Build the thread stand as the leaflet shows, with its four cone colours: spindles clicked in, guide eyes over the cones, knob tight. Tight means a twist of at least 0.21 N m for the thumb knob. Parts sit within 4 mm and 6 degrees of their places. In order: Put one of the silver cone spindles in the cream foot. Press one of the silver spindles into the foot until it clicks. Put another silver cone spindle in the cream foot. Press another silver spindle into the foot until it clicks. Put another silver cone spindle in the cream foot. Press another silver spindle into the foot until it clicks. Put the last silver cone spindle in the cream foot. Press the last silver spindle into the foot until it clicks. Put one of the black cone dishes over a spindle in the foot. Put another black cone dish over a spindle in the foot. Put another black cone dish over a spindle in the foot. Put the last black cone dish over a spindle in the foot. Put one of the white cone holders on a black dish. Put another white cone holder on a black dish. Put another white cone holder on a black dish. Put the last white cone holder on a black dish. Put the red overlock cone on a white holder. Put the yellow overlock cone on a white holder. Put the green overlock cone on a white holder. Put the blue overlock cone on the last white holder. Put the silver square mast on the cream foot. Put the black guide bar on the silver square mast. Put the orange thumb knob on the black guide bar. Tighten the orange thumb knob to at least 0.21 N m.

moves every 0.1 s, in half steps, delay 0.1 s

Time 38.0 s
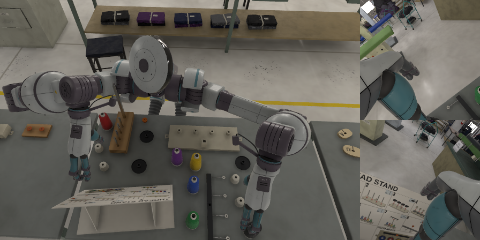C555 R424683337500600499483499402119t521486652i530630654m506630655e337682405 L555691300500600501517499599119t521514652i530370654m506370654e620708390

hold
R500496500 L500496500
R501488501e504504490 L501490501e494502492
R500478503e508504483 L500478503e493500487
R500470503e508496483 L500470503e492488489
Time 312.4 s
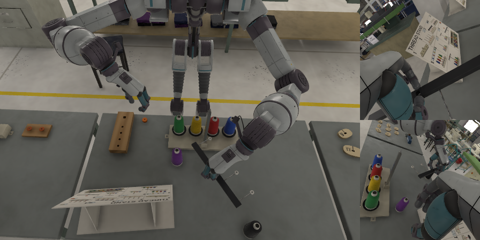C555 R456682399500600500584500446036t521530653i534586655m509586654e358663487 L535710338492599494579510561007t524461633i527424635m509444578e633692436

L497414570500468500500
L498418575500468500500e529474507
L497424579500466500500e524474503
L497430585502466501500
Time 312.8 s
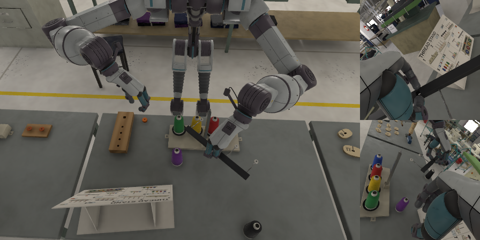C555 R456682399500600500584500447036t521530653i534586655m509586654e358663487 L535692353494599491562511578007t524461633i527424635m509444578e640687438

L496434589502468499500
L495436591501468498500
L495442593500466500500
L495454599500466500500
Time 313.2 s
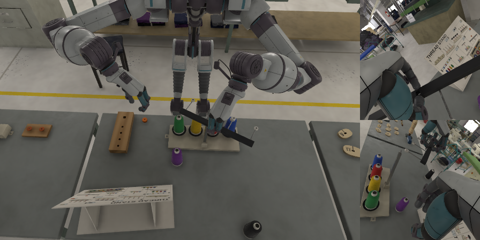C555 R456682399500600500584500446036t521530653i534586655m509586654e358663487 L535678371496599488541513590007t524461633i527424635m509444578e641684437

L496466603501466498500e486482479
L495498599501468498500e501466484
L496532589501468498500e517450491
L499552565502474499500e520454496
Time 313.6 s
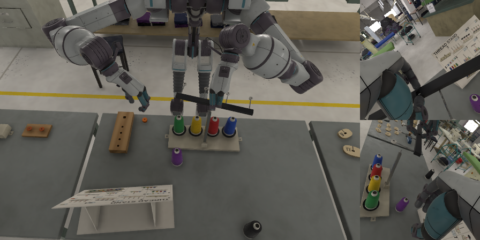C555 R456682399500600500584500447036t521530653i534586655m509586654e358663487 L534674392497599485518515597007t524461633i527424635m509444578e642678435

L498552539502480501500e513468498
L499538516502488501500e504486499
Le501494498
L500502500
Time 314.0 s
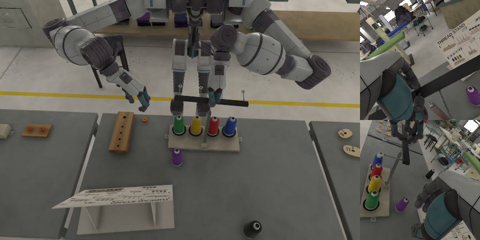C555 R456682399500600500584500447036t521530653i534586655m509586654e358663487 L534683399499599485505515599007t524461633i527424635m509444578e644674435

L500500500502500499500
hold
hold
L499524496506494500500e502492499
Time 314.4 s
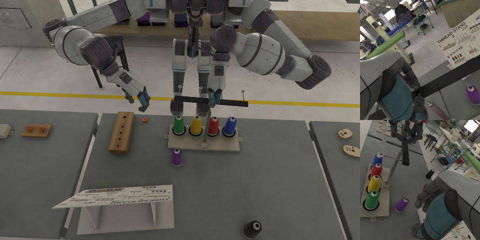C555 R456682399500600500584500447036t521530653i534586655m509586654e358663487 L534683399499599486505514599007t524461633i527424635m509444578e643674434

L500544492510488501500e504486499
L502544492508490500500e505494504
L501530498e505504506
L500514500
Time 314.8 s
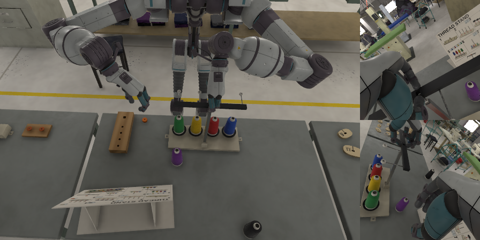C555 R456682399500600500584500446036t521530653i534586655m509586654e358663487 L534690398500600491499509600007t524461633i527424635m509444578e644672435

hold
hold
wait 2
Lt502491496
L501500502
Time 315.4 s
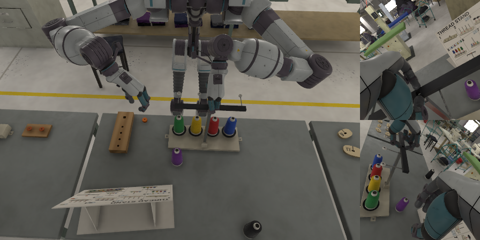C555 R456682399500600500584500447036t521530653i534586655m509586654e358663487 L534691398500600491499509600007t524461633i527424635m509444578e644673435

L501504502
L500508500
L500512500
L500512500
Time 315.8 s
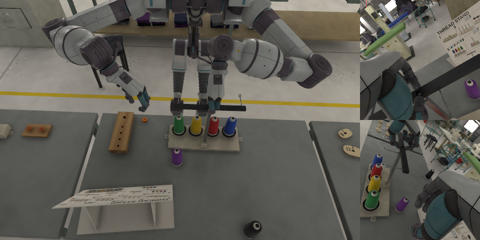C555 R456682399500600500584500446036t521530653i534586655m509586654e358663487 L534692398500600491499509600007t524461633i527424635m509444578e645674436

L500510500
L500510500
L500510500
L500510500
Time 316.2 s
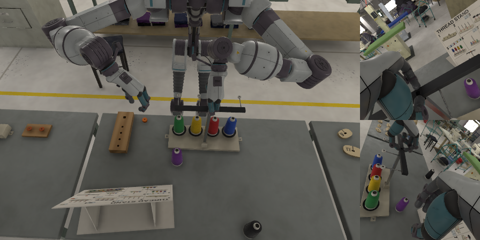C555 R456682399500600500584500446036t521530653i534586655m509586654e358663487 L534695398500600491499509600007t524461633i527424635m509444578e645675436

L500510500
L500510500
L500510500
L500510500
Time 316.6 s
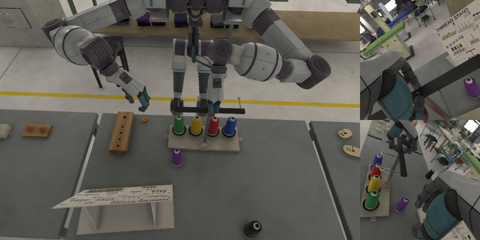C555 R456682399500600500584500446036t521530653i534586655m509586654e358663487 L534697398500600491499509600007t524461633i527424635m509444578e645676437

hold
L500498500
hold
hold
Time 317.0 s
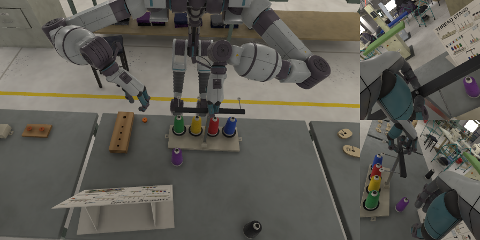C555 R456682399500600500584500446036t521530653i534586655m509586654e358663487 L534697398500600491499509600007t524461633i526424635m509444578e645676437

hold
hold
hold
L500500500t501494498i500504499
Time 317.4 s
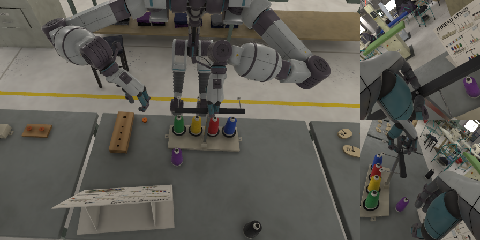C555 R456682399500600500584500446036t521530653i534586655m509586654e358663487 L534697398500600491499509600007t524461633i526424635m509444578e645676437

Lt500499500i500501500
Lt500501500i500499500
hold
Lt500501500i500499500
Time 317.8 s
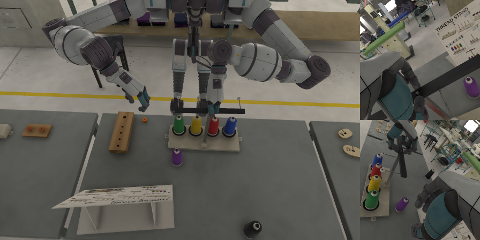C555 R456682399500600500584500446036t521530653i534586655m509586654e358663487 L534697398500600491499509600009t524463633i526423635m509444578e645676437

Lt500501500i500499500
Lt500505501i499496500
Lt501509500i499491499m500501506
Lt500508500i499491500m500501507
Lm500500507
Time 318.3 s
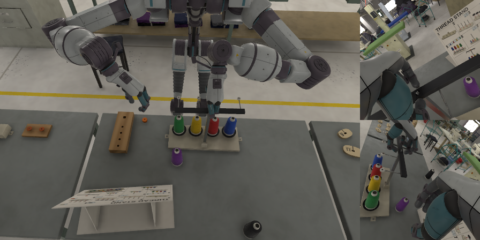C555 R456682399500600500584500446036t521530653i534586655m509586654e358663487 L534697398500600491499509600021t525471633i525414635m509445583e645676437

Lm500500507
Lm500500507
Lm500501506
hold
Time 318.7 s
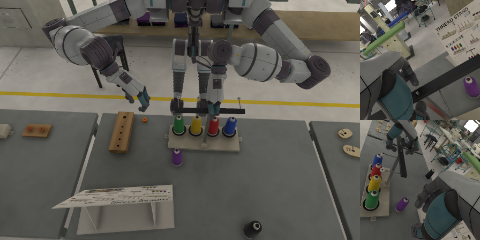C555 R456682399500600500584500447036t521530653i534586655m509586654e358663487 L534697398500600491499509600023t524472634i525412635m509445592e645676437

hold
Rt500499500i500502500
Rt500492502i498510502m499492496
Rt500478502i496525502m498475477
Rt500467500i492534499m499472458
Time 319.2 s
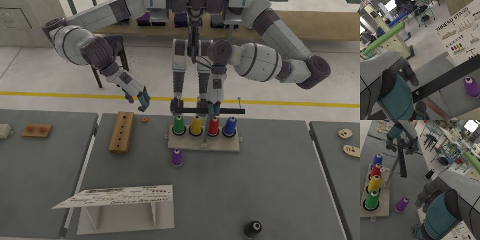C555 R456682399500600500584500446045t521521655i532598657m508575646e358663487 L534697398500600491499509600023t524472634i525412635m509446593e645676437

Rt500467497i493531496m501480450
Rt500477497i492519496m501492468
Rm501499484
Rm500499493
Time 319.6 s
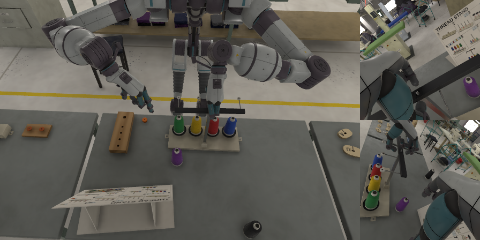C555 R456682399500600500584500446084t521487652i523630653m508554597e358663487 L534697398500600491499509600023t524472634i525412635m509446593e645676437

Rm500500496
hold
R501508504500496500500t500508502i499497501m500500499 L500498500
R506528514500486500500t500511502i499494502 L500490500
